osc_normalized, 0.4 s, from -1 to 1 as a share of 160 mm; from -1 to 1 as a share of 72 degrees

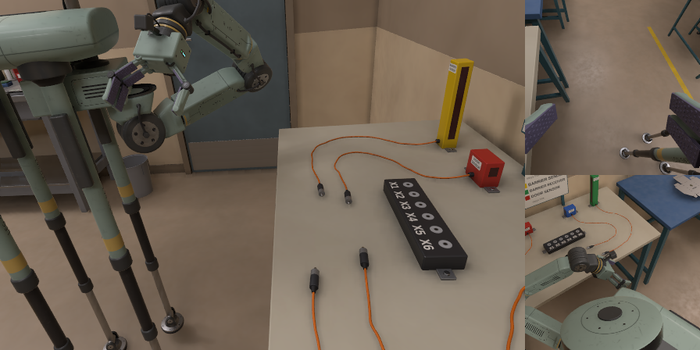R 285 -301 272, -43 -59 -68, -85 51 10, 120. Base. Camera 367 -915 437, 17 86 -48, 97 -24 -9

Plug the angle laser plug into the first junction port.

[0.000, 0.000, 0.000, 0.000, 0.000, 0.000, -1.00, 0.114, -0.348, 0.000]
